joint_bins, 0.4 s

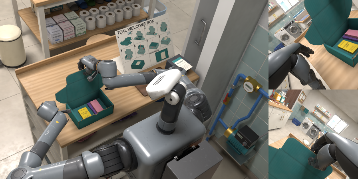R joints 60 40 -61 109 17 -75 75, 647 6 264, 37 7 -93, 92 9 38, 14, tips 17 35 122, 25 62 123, 6 68 124, -14 68 121. L joints 31 77 -48 122 48 -47 47, 559 221 124, 1 -8 -100, -96 28 -3, 96, tips 17 13 122, 29 -106 124, 6 -107 125, -18 -107 121. Torso joints 745. Base. Camera -357 536 1357, 51 -45 -73, -57 -81 10

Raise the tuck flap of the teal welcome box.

128 127 127 129 126 124 129 63 128 126 128 128 129 128 128 127 128 128 128 128 128 128 128 128 128 128 128 255 128 128 128 128 128 128 128 128 128 128 128 128 128 128 128 128
